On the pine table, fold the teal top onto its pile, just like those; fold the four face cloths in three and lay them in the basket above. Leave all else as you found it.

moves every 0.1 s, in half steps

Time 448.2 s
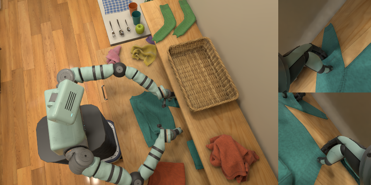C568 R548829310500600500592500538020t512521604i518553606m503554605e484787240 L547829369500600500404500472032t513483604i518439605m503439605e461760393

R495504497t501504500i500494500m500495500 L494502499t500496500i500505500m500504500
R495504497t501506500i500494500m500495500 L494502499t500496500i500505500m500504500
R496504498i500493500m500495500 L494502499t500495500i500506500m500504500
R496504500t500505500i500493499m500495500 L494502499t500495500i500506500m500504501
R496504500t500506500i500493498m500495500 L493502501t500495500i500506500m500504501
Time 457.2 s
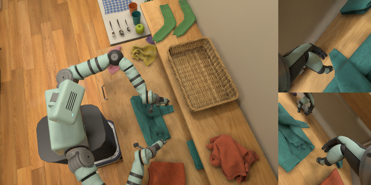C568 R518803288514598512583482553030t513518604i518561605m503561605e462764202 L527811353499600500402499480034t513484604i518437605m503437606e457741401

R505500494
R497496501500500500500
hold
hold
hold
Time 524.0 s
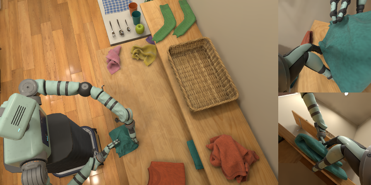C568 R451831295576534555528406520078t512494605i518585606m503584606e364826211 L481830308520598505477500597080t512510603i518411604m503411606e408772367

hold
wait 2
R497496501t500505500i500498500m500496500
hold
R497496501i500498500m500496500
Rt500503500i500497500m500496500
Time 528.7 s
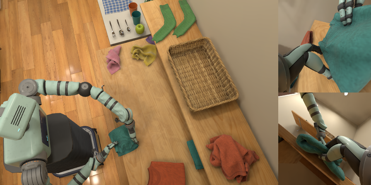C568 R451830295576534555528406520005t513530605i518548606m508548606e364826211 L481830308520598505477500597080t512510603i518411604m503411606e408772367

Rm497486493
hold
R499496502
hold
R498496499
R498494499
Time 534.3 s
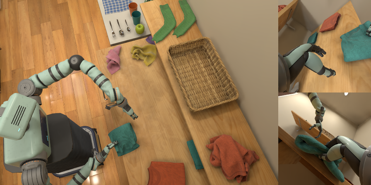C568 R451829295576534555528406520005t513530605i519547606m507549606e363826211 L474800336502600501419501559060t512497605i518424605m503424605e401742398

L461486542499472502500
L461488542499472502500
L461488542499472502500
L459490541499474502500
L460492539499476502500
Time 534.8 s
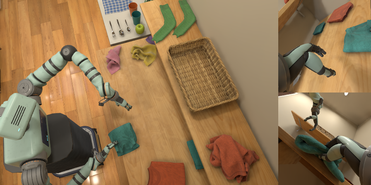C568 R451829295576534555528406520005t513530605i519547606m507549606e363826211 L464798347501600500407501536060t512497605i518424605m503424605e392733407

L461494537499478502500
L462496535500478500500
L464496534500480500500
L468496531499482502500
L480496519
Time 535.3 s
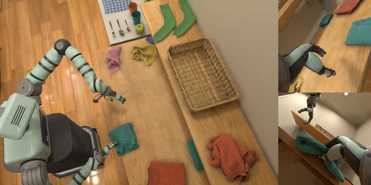C568 R451829295576534555528406520005t513530605i519547606m507549606e363826211 L454797357500600500401501517060t512497605i518424605m503424605e384730414

hold
L498498499502500501500
hold
hold
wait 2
L498498499
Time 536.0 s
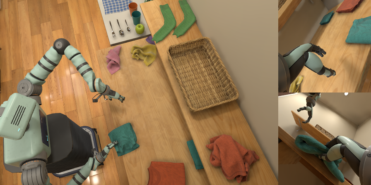C568 R451829295576534555528406520005t513530605i519547606m507549606e363826211 L453797358500600500401500516060t512497605i518424605m503424605e383729415

L499498497
hold
hold
hold
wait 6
R504486502499500502500
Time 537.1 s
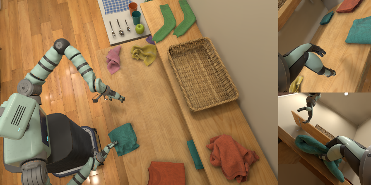C568 R451829295576534555528406520005t513530605i519547606m507549606e363826211 L453797357500600500401500516060t512497605i518424605m503424605e383730414

R510474502497500505500
R510468502497500507500
R512466503497500507500
R514464502497500507500
R516462503497502507500
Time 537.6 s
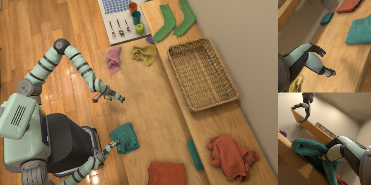C568 R455820296574542553535409523005t512530605i519547606m507549606e358830221 L453797357500600500401500516060t512497605i518424605m503424605e383730414

R516462503497502507500
R518462504497502507500
R521462503497502507500
R523460502496504509500
R526460501496504509500e529504562
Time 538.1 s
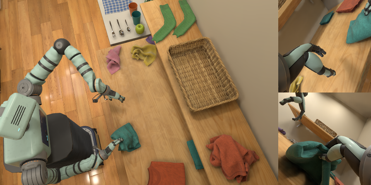C568 R461810296571549550542413525005t512530605i519547606m507549606e355835246 L453797358500600500401500516060t512497605i518424605m503424605e383730414

R526460501496504509500e541500536
R527458499496504509500e547500528
R527458499496504509500e552498522
R528460497496504509500e556498512
R528460497497504507500e559496505
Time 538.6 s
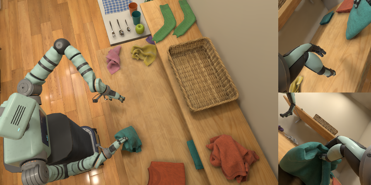C568 R469801296568557546551418527005t512530605i519546606m507549606e368834252 L453797358500600500401500516060t512497605i518424605m503424605e383729414

R528462497497504505500e561494497
R528462495499502506500e561490491
R528464493497502505500e561488482
R526466492497502505500e559486477
R527468490497504505500e558484474
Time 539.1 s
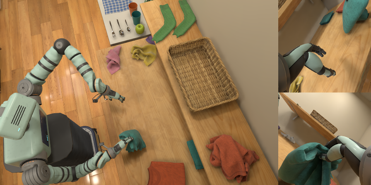C568 R478792295565562543556422527005t512530605i519546606m507549606e384832249 L453797357500600500401500516060t512497605i518424605m503424605e383729414

R527468488498504504500e556480469
R526470488498502504500e553478465
R524472487e550478468
R524474487498502504500e542480480
R523476489
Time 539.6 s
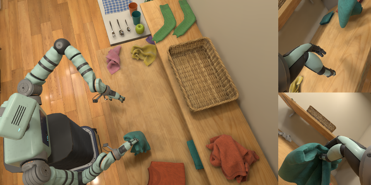C568 R485786291564565541560424527005t511530605i519546606m507549606e398826241 L453797357500600500401500516060t512497605i518424605m503424605e383729414

R520476489499502502500
R517480488
R510486493
hold
R498496499500500500500
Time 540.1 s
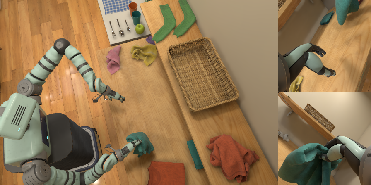C568 R489782289563566540561425527005t511530605i519546606m507549606e403824240 L453797357500600500401500516060t512497605i518424605m503424605e383729414

hold
hold
hold
hold
hold
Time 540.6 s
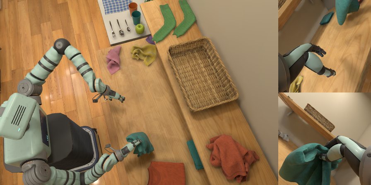C568 R489782289563566540561425527005t511530605i519546606m507549606e403824240 L453797357500600500401500516060t512497605i518424605m503424605e383729414

hold
hold
hold
hold
hold
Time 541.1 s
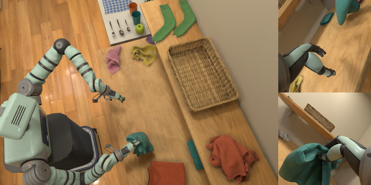C568 R489782289563566540561425527005t511530605i519546606m507549606e403824240 L453797357500600500401500516060t512497605i518424605m503424605e383729414

hold
hold
Re504496491
Re514484451
Re523466416
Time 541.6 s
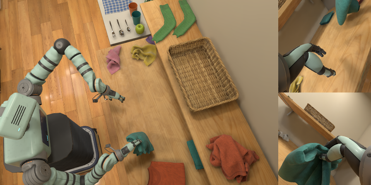C568 R489782290564566540561425527005t511530605i519546606m507549606e404822235 L453797358500600500401500516060t512497605i518424605m503424605e383729414

Re526454406
Re526444411
Re527436418
Re527430427
Re526426435 L497498501
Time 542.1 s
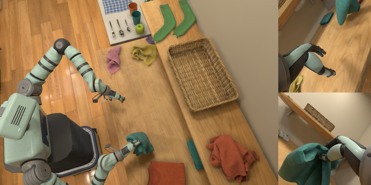C568 R489782289564566540561425527005t511530605i519546606m507549606e410807212 L453797357500600500401500516060t512497605i518424605m503424605e383729414

Re522428446
hold
hold
R497496501499498502500
R497496501
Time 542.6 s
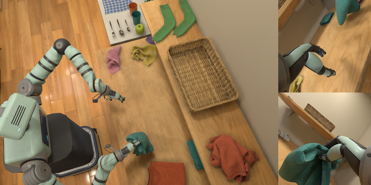C568 R489782289563566541561426527005t511530605i519546606m507549606e413798204 L453797357500600500401500516060t512497605i518424605m503424605e383729414

hold
hold
B504500500
B513499500
B524498500
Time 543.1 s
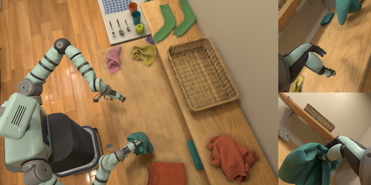C568 R490782290563566541561425527005t511530605i519546606m507549606e416797205 L455797358500600500401500516060t512497605i518424605m503424605e386729415

B536498501
B545498501
B552497501
B556497501
B557497501
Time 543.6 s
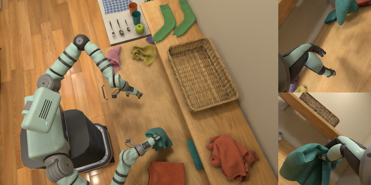C568 R519783297563567541561426527005t511530605i519546606m507549606e441797211 L484798365500600500401500515060t512497605i518424605m503424605e410730421

B554497500
B548497500
B540497501
B530498501
B519499500
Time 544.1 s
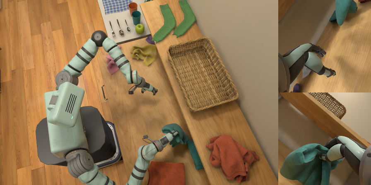C568 R541783302562567541561426528005t511530605i519546606m507549606e464797216 L506798370500600500401500515060t512497605i518424605m503424605e433729426

hold
hold
B500500500
hold
hold
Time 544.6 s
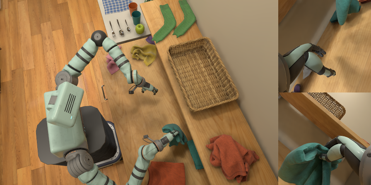C568 R541782302563566541561426528005t511530605i519546606m507549606e466797217 L506797370500600500401500515060t512497605i518424605m503424605e435729427

hold
hold
hold
hold
hold
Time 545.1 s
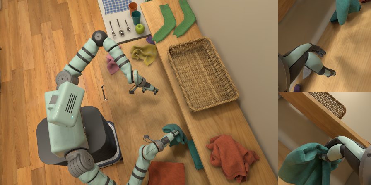C568 R541782302563566541561426528005t511530605i519546606m507549606e466797217 L506797370500600500401500515060t512497605i518424605m503424605e435729427

hold
hold
hold
hold
hold
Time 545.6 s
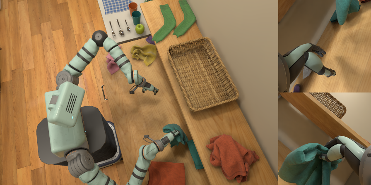C568 R541782302563566541561426528005t511530605i519546606m507549606e466797217 L506797370500600500401500515060t512497605i518424605m503424605e436729427

hold
hold
hold
hold
hold
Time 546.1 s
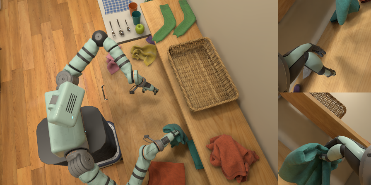C568 R542782302563566541561426528005t511530605i519546606m507549606e466797217 L506797370500600500401500515060t512497605i518424605m503424605e436729427

hold
hold
hold
hold
hold
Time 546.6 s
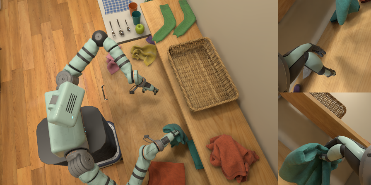C568 R541782302563566541561426528005t511530605i519546606m507549606e466797217 L506797370500600500401500515060t512497605i518424605m503424605e436729427

hold
hold
hold
hold
hold
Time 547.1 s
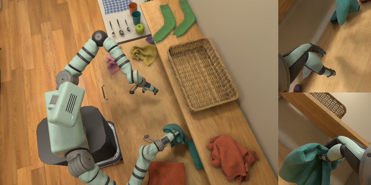C568 R541782302563566541561426528005t511530605i519546606m507549606e466797217 L506797370500600500401500515060t512497605i518424605m503424605e436729427

hold
hold
hold
hold
hold
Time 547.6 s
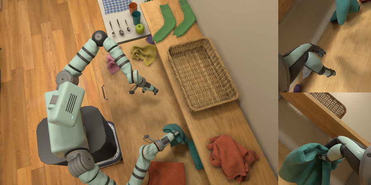C568 R541782302563566541561426528005t511530605i519546606m507549606e466797217 L506797370500600500401500515060t512497605i518424605m503424605e436729427

hold
hold
hold
hold
hold
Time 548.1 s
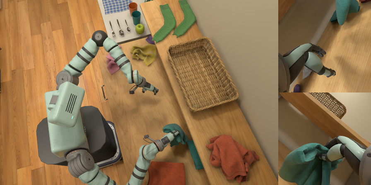C568 R541782302563566541561426528005t511530605i519546606m507549606e466797217 L506797370500600500401500515060t512497605i518424605m503424605e436729427

hold
hold
hold
hold
hold
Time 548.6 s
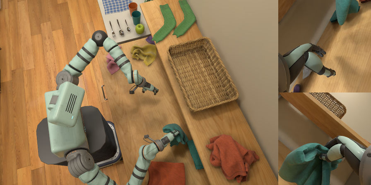C568 R541782302563566541561426528005t511530605i519546606m507549606e466797217 L506797370500600500401500515060t512497605i518424605m503424605e436729427

hold
hold
hold
hold
hold
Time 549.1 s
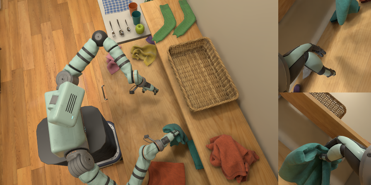C568 R541782302563566541561426528005t511530605i519546606m507549606e466797217 L506797370500600500401500515060t512497605i518424605m503424605e436729427

hold
hold
R503506495 L490492507
R507514490 L483488512
R508518488 L482486516
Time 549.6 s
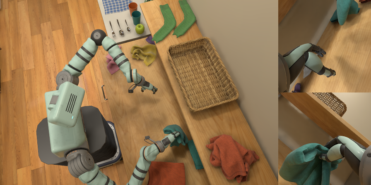C568 R543785301563566541561426528005t511530605i519546606m507549606e465798216 L504796372500600500401500515060t512497605i518424605m503424605e434729428

R507520490 L482486516
R506520492 L480486515
R503520493 L481486518
R500520496 L479486517
R496520498 L478486519
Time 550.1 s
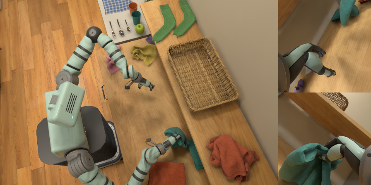C568 R544792299563566541561426528005t511530605i519546606m507549606e462801215 L499793376500600500401500515060t512497605i518424605m503424605e428727432

R490518502 L478486519
R482518505 L478486519
R475518506 L476488520
R471518506 L476488520
R465518508 L476488520
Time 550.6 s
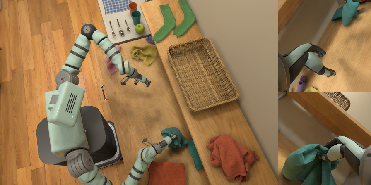C568 R539798300563566541561426528005t511530605i519546606m507549606e458806217 L493790382500600500401500515060t512497605i518424605m503424605e420726436

R462518511 L478488519
R462518511 L479488517
R464518512 L479488517
R466518513 L480490515
R469518514 L481490513
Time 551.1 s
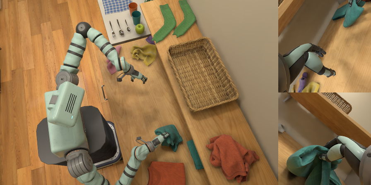C568 R529804303563566541561426528005t511530605i519546606m507549606e450813219 L488788386500600500401500515060t512497605i518424605m503424605e413726439

R469518514e482518510 L483490514
R470516517 L483490514
R469516519 L483490512
R469516519 L484490510
R471516520 L486490511
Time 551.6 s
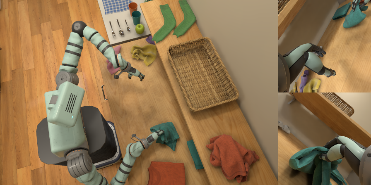C568 R522809308563566541561426528005t511530605i519546606m507549606e444819223 L484786390500600500401500515060t512497605i518424605m503424605e406726441

R471516520 L487490509
R471514520 L488492508
R473512521 L489492506
R473512521 L489492504
R474512519 L489492504
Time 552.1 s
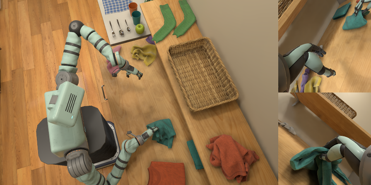C568 R514814314563566541561426527005t511530605i519546606m507549606e438825228 L481784392500600500401500515060t512497605i518424605m503424605e402726442

R474510519 L491492505
R474510519 L492492503
R476510518 L493492501
R476510518e488508512 L493492501
R477510516 L493492501
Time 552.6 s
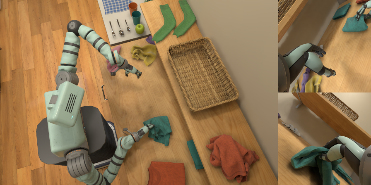C568 R508817320563566541561425528005t511530605i519546606m507549606e433828233 L480783393500600500401500515060t512497605i518424605m503424605e400726443

R479508517 L493492501
R479506517 L493494501
R480504515 L496494500
R483504514 L496494500
R483504512
